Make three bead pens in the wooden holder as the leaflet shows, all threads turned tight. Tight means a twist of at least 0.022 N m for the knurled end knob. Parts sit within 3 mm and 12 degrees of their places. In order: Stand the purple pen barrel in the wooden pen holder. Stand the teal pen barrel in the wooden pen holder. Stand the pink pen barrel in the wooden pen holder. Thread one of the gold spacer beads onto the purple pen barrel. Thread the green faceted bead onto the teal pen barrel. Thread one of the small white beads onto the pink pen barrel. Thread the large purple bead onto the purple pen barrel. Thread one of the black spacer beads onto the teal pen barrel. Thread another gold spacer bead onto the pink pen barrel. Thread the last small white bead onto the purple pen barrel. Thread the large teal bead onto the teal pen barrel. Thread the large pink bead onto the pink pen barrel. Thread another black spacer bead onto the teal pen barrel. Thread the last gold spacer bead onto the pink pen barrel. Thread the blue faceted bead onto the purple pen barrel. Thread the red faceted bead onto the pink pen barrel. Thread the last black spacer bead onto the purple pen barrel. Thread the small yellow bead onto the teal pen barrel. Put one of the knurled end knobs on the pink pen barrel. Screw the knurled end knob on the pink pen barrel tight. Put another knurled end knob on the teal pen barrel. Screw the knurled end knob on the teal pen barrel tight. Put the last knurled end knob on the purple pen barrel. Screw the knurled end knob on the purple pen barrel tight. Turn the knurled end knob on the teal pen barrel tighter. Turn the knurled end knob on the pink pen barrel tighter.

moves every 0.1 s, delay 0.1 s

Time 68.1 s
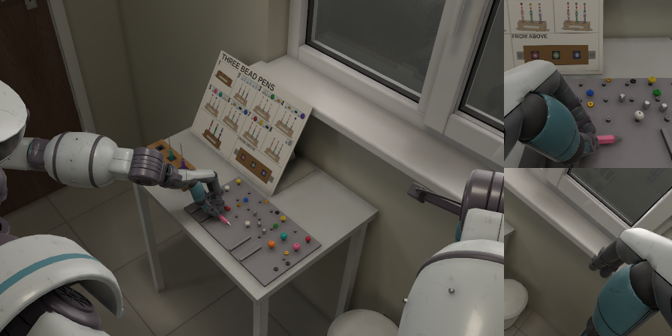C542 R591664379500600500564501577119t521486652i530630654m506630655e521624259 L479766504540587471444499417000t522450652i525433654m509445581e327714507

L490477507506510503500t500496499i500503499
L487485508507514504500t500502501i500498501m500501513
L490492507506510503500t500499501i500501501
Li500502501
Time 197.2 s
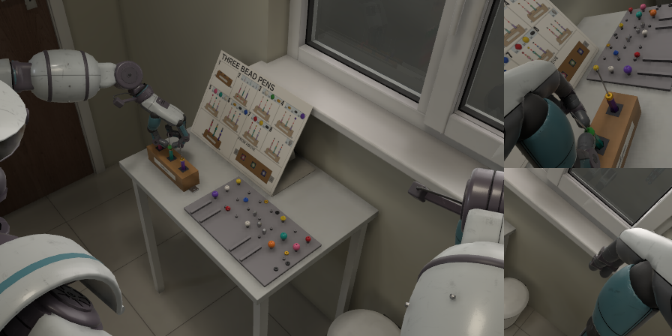C542 R591664379499600499564501577119t521486652i530630654m506630655e523629259 L442753557500599486400501508001t524457633i527427636m509445584e321672520

Lt500506500i499493500m500500505
Lt500504500m500500506
Lm500500505
Lt500501500i500499499
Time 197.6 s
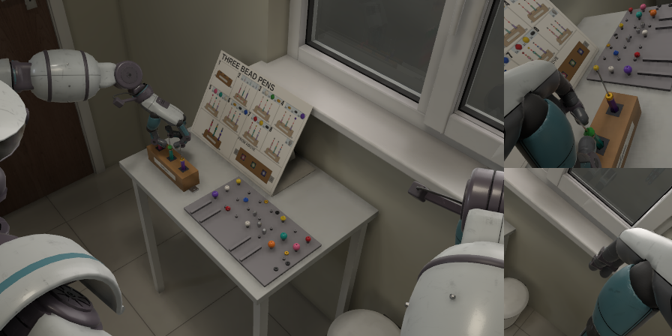C542 R591664379499600499564501577119t521486652i530630654m506630655e523629259 L442753557500599486400501508009t524462633i526421636m509446589e321672520

Lm500500502
hold
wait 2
L500491500
L500481500
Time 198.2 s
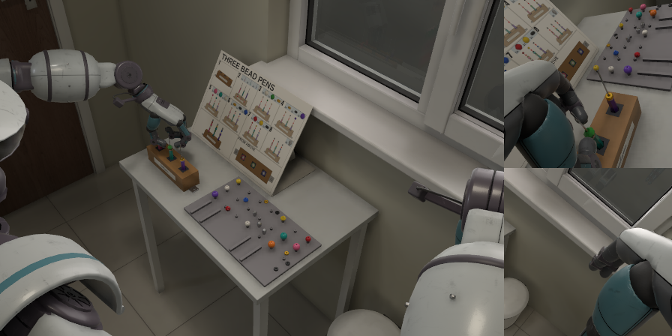C542 R591664379499600499564501577119t521486652i530630654m506630655e523629259 L442753557499599486400501508010t524464633i526420635m509446592e321672520

L500470501
L501466499e497487501
L509465494e500485502
L517469490e507486504
